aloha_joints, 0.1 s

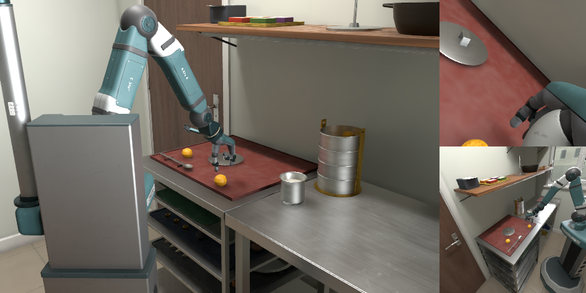R joints 46 15 136 -9 1, 383 -307 88, 1 0 -100, 69 -72 1, 36, tips 15 12 124, 15 82 125, 6 43 74. Torso joints 686. Base. Camera -1042 -351 636, 95 4 -32, 4 -100 -2
[0.796, 0.268, 2.371, -0.154, 0.015, 0.38, 0.015, 0.012, 0.124, 0.015, 0.082, 0.125, 0.006, 0.043, 0.074, 0.686, 0.000, 0.000, 0.000]

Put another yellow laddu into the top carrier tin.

[0.774, 0.267, 2.391, -0.161, 0.004, 0.37, 0.015, 0.012, 0.124, 0.015, 0.082, 0.125, 0.006, 0.043, 0.074, 0.686, 0.000, 0.000, 0.000]
